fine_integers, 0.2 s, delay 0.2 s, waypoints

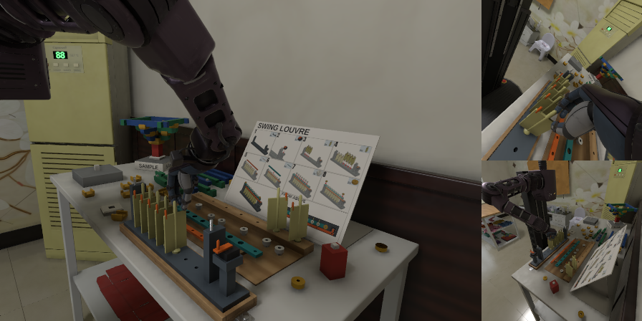R 292 -260 914, -1 9 -100, 2 100 9, 13, tips 13 26 104, 20 52 105, 6 52 105, -8 34 55, -18 33 49. Base. Camera -4 -762 1143, 66 71 -23, 74 -67 2
29247,-25953,91439,-343,-31286,-1354,1306,1259,2642,10402,1986,5221,10504,554,5196,10517,-814,3386,5544,-1816,3293,4922,0,0,0

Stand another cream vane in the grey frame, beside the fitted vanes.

33548,-27178,93439,-8605,-29962,-1052,1256,1319,2650,10405,1973,5144,10502,555,5188,10511,-816,3390,5596,-1783,3294,5042,-16,39,1
